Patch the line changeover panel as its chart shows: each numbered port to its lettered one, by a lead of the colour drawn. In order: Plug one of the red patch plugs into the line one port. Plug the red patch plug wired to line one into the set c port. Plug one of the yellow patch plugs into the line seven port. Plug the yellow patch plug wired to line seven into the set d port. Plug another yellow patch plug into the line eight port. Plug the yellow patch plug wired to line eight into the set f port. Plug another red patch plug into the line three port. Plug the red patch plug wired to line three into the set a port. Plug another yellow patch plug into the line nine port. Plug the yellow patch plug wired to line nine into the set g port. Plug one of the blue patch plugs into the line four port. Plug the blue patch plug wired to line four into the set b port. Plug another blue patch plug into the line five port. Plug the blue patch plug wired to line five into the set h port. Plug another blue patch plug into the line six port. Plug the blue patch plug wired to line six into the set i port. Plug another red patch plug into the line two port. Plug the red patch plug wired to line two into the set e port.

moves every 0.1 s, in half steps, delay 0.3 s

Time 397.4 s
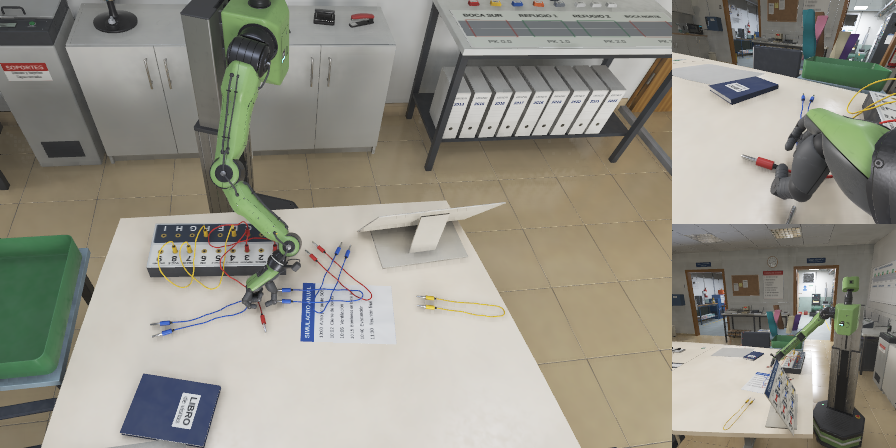C551 R472834430509587452405494471013t517527606i518567607m507544574r490540566e441760503

R505512487503500497500
R502514490503500497500
R500516492503500497500
R502516493503500497500
R503516497503500497500
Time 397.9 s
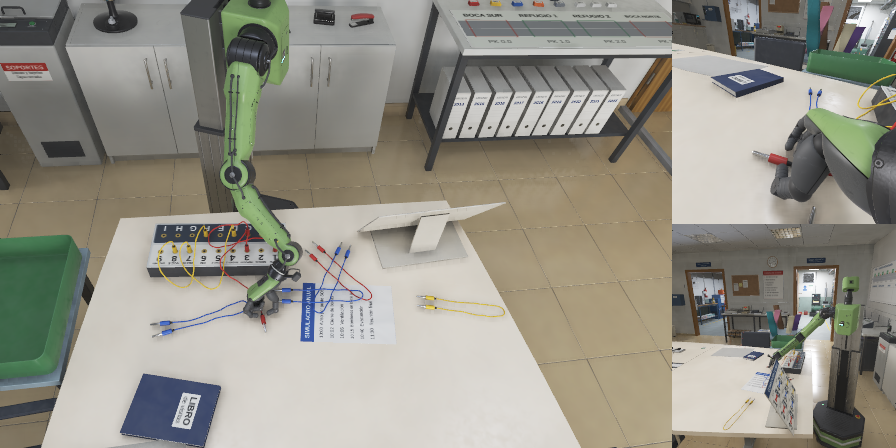C551 R473838425511588455404498471013t517527606i518567607m507544574r490540566e449760502

hold
hold
R499502501
hold
hold
